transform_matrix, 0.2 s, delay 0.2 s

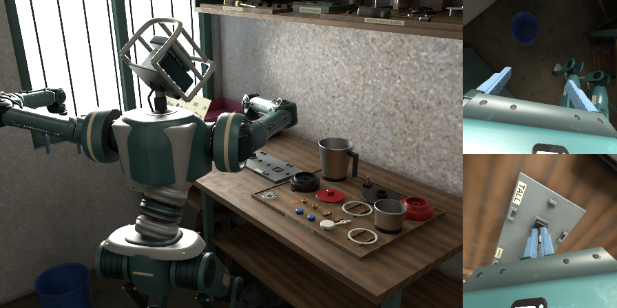R 591 -159 56, 0 1 -100, 100 -1 0, 6. L 196 476 160, -1 0 -100, 17 -99 0, 110. Base. Camera -1211 -536 779, 90 23 -38, 24 -97 -3
right matrix: 0.010 1.000 0.002 0.591 1.000 -0.010 0.009 -0.159 0.009 0.001 -1.000 0.056; gripper: 0.006
left matrix: 0.985 0.171 -0.007 0.196 0.171 -0.985 0.003 0.476 -0.006 -0.005 -1.000 0.160; gripper: 0.110
base: 0.000 0.000 0.000

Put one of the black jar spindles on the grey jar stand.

right matrix: 0.009 1.000 0.002 0.591 1.000 -0.009 0.009 -0.160 0.009 0.002 -1.000 0.049; gripper: 0.000
left matrix: 0.985 0.171 -0.007 0.195 0.171 -0.985 0.004 0.476 -0.006 -0.005 -1.000 0.160
